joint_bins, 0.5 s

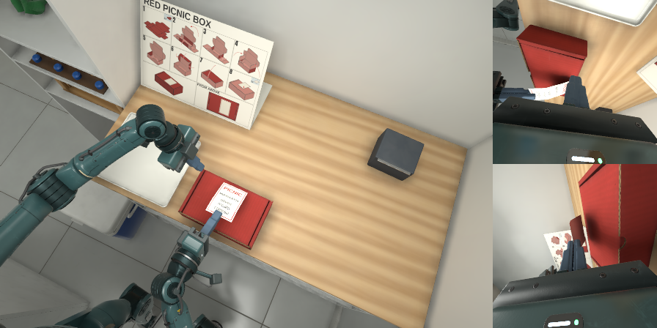R joints 8 8 -48 115 -43 -61 140, 482 -22 132, 97 7 -25, -24 -4 -97, 0. L joints 55 19 -37 76 64 -95 136, 564 99 140, 7 -43 -90, 99 17 0, 0. Torso joints 488. Base. Camera 397 -174 967, 28 19 -94, 57 -82 0

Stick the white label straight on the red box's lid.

128 127 127 128 127 127 128 0 127 129 129 129 128 128 128 0 128 121 137 125
